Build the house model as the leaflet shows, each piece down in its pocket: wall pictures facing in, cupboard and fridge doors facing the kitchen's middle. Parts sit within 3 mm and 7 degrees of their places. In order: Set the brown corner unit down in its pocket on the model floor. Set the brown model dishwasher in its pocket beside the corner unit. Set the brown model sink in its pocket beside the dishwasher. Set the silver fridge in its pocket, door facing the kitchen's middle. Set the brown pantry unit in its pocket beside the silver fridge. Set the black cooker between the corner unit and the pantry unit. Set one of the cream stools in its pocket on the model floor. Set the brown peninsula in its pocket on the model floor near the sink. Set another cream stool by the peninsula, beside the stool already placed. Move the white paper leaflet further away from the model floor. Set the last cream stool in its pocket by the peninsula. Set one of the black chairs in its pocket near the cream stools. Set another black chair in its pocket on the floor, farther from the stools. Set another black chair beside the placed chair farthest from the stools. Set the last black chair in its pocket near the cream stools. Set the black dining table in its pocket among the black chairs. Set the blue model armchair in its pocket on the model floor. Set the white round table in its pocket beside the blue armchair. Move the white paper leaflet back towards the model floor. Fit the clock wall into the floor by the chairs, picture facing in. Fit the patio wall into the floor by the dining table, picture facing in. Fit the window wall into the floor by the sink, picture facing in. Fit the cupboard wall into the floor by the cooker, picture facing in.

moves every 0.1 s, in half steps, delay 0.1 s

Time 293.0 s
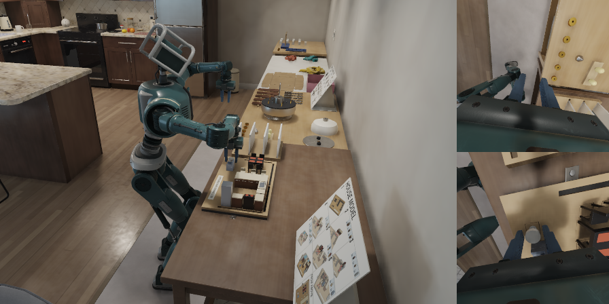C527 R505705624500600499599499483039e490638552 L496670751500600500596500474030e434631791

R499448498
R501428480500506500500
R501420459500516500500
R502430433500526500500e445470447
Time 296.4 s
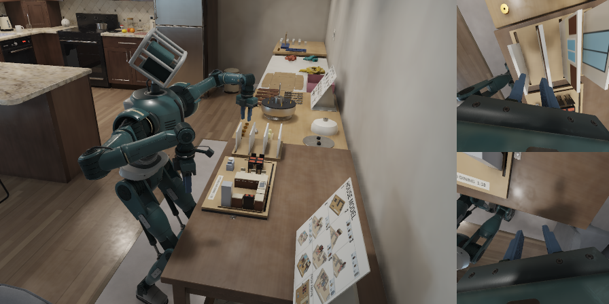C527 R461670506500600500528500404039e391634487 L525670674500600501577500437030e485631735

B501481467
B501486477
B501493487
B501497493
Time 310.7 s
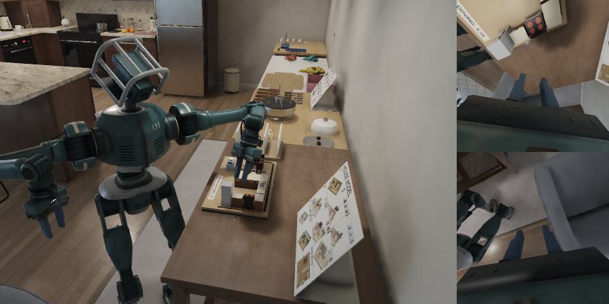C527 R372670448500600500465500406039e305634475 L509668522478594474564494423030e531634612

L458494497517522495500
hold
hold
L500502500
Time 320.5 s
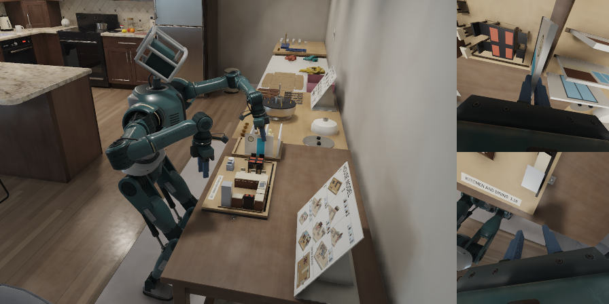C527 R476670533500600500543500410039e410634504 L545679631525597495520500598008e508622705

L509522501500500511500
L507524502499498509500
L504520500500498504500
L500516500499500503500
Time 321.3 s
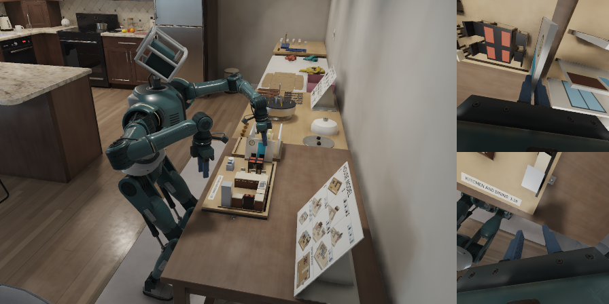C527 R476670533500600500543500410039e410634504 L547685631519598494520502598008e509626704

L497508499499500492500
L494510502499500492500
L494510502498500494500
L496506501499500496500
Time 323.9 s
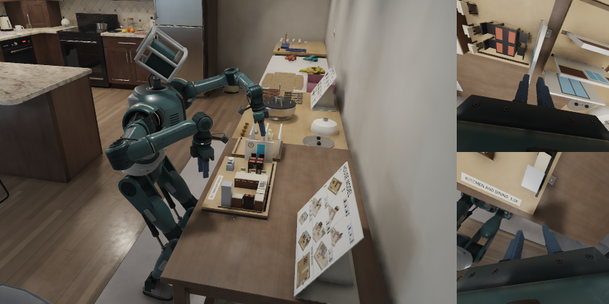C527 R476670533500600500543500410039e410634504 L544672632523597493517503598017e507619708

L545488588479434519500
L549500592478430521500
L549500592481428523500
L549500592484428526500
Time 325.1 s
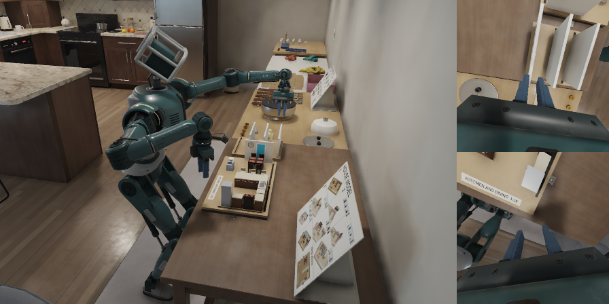C527 R476670533500600500543500410039e410634504 L574668686495596474403501523017e505626720

L501510502502498499500
hold
hold
hold
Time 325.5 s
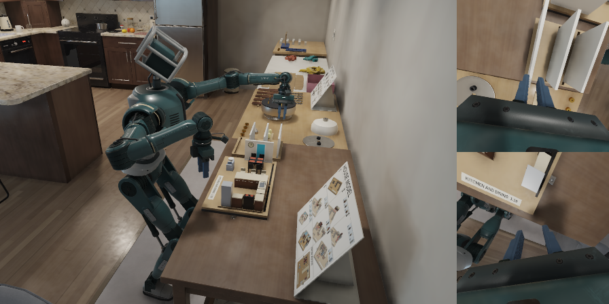C527 R476670533500600500543500410039e410634504 L574671686495597475402500520017e505628721

L502522495500500500508
L503546490
L501560487e500520504
L499558487e501518504
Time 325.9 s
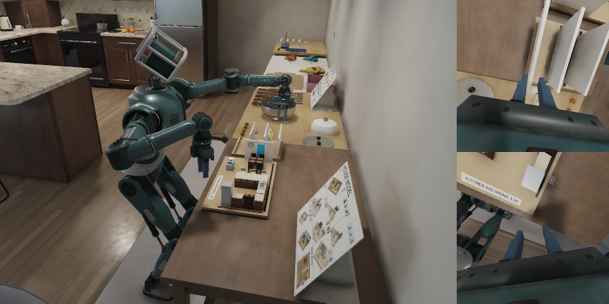C527 R476670533500600500543500410039e410634504 L574676685495597475402500520025e505630721

L499554486
L497548488
L499530492
hold
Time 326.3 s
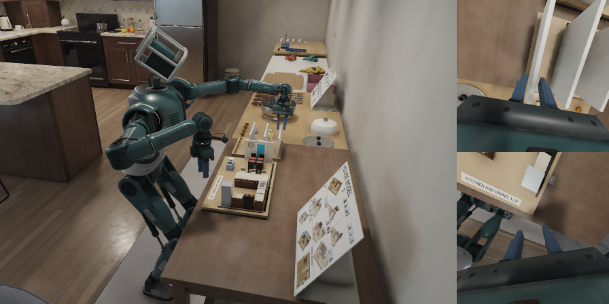C527 R476670533500600500543500410039e410634504 L574687682495597475402500520025e506634721

hold
hold
L500500500500500500494
hold
hold
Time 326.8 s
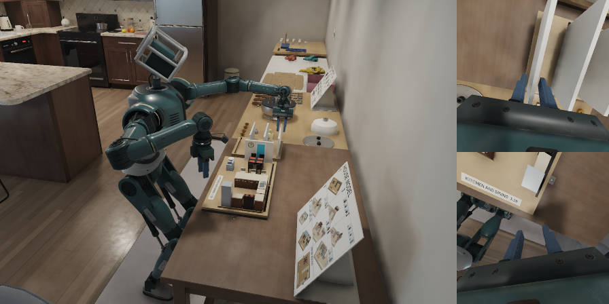C527 R476670533500600500543500410039e410634504 L574689682495597475402500520025e506634721

L500500500500500500494
hold
L500500500500500500496
hold
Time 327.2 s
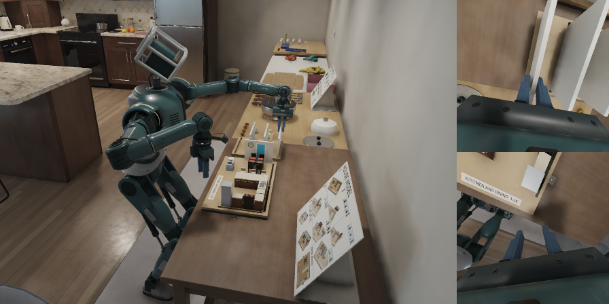C527 R476670533500600500543500410039e410634504 L574689682495597475402500520013e506634721

L500500500500500500497
hold
hold
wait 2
L500474500
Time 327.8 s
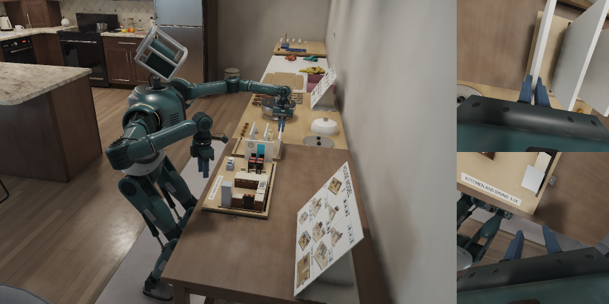C527 R476670533500600500543500410039e410634504 L574689682495597475402500520008e506634721

L500444500
L500412500
L500396500
L499388498
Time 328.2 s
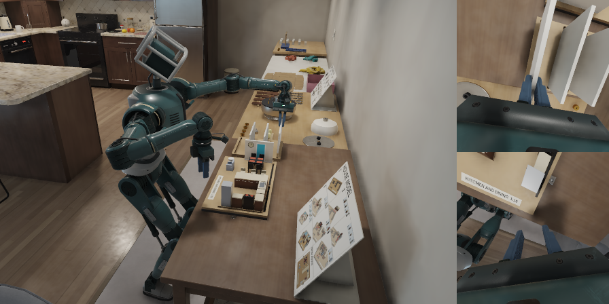C527 R476670533500600500543500410039e410634504 L574679682495597475402500520008e506630720

L499388496
L496388489
L493394472
L485420439
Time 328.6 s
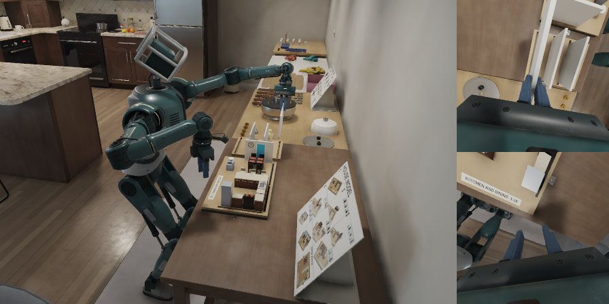C527 R476670533500600500543500410039e410634504 L574655681495597475402500520008e506620714

L479450407
L475478387502500499500
L474492379
L471500378
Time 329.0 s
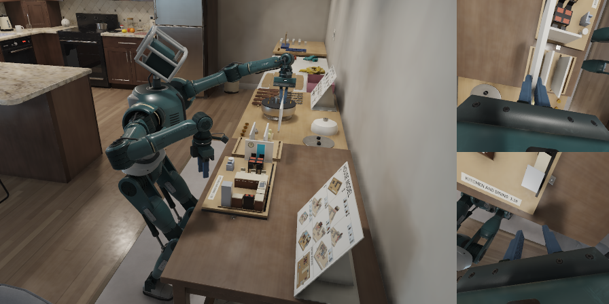C527 R476670533500600500543500410039e410634504 L569643664495597475402500520008e506613704

L471502378
L471502376500500500500
L471502378
L474508384
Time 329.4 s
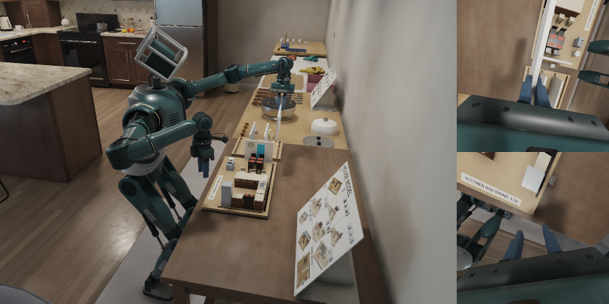C527 R476670533500600500543500410039e410634504 L563643638495597476402500520008e506612691

L476520395
L482542421500502500500
L488562449
L497570475
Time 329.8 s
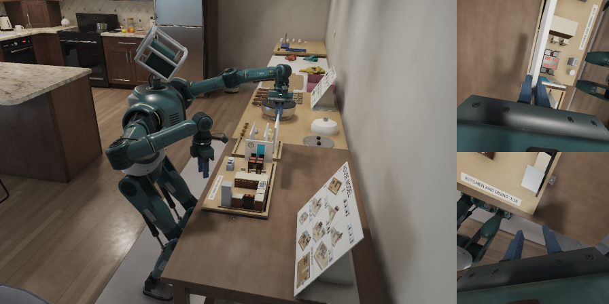C527 R476670533500600500543500410039e410634504 L558647616495597476402500521008e505614675

L499568492
L500564500
L501564502e508522525
L501564502
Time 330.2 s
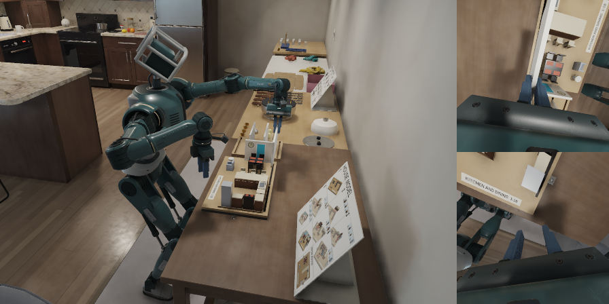C527 R476670533500600500543500410039e410634504 L557662613495597476402500521008e507621678

L500564500
L500560500
L500550500
L501530502
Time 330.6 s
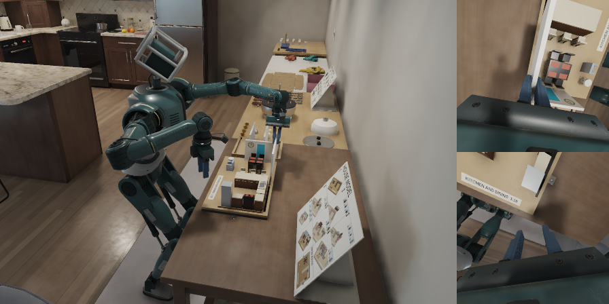C527 R476670533500600500543500410039e410634504 L557676613495597476402500521008e509626681

hold
hold
hold
hold
L495508504494498500500
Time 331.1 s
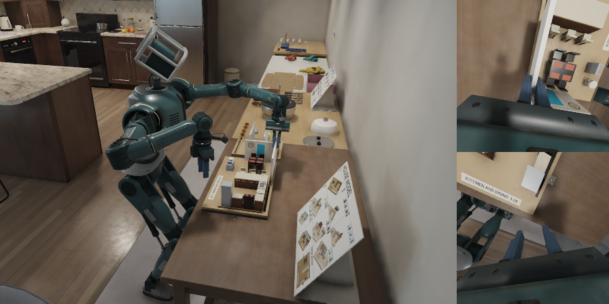C527 R476670533500600500543500410039e410634504 L557680613495597476402500521008e509628682

L493520509489498500500
L495522510492498501500
L499518503
L499516498498500501500
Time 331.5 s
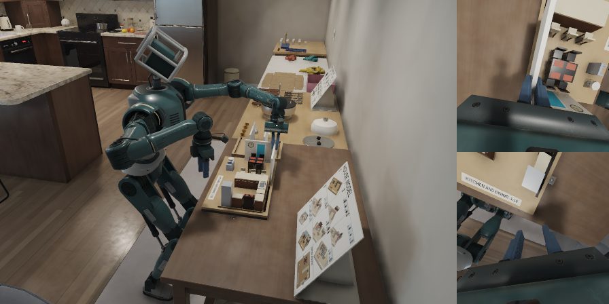C527 R476670534500600500543500410039e410634504 L556683615495596472402500519008e510630687

L500516500
L500510506
L503504507
L501504504502500499500
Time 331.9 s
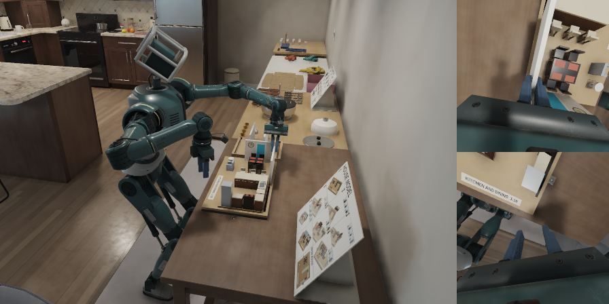C527 R476670533500600500543500410039e410634504 L556686615494596471402500520008e511632688

L500508500506500498500
L501512497
L500510496504500499500
L501508497504500499500
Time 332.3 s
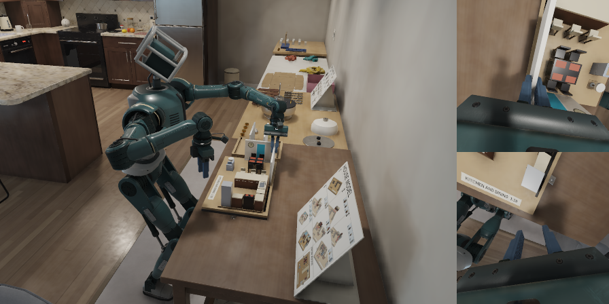C527 R476670533500600500543500410039e410634504 L556687614495596473402500520008e511632687

hold
hold
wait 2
L500506500500500500509
hold
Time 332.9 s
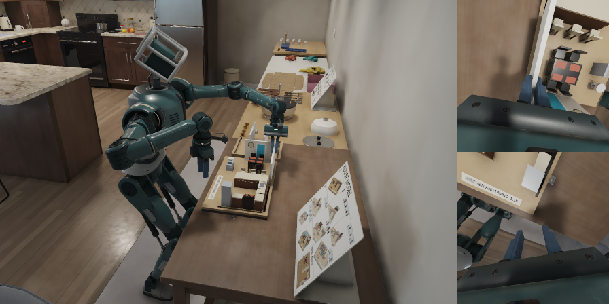C527 R476670533500600500543500410039e410634504 L556687614495597474402501520008e510632686

hold
hold
L500500500
hold
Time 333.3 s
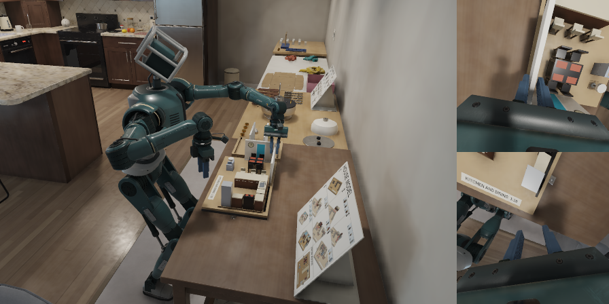C527 R476670533500600500543500410039e410634504 L556688614495597474402500520017e511632686

hold
hold
L500474506
L501446514
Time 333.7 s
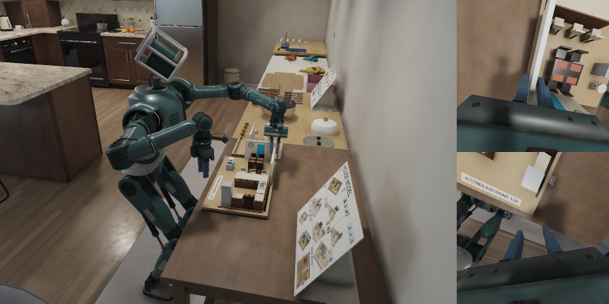C527 R476670533500600500543500410039e410634504 L556688614495597474402501520017e511632686

L502422521
L501416530
L500436565
L499466601
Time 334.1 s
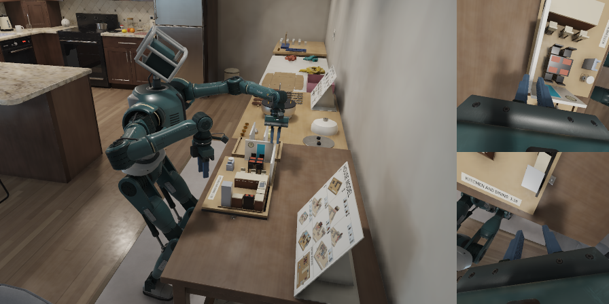C527 R476670533500600500543500410039e410634504 L556674618496596474402501520017e510625689

L497488624
L497496628
L496498626
L498498626
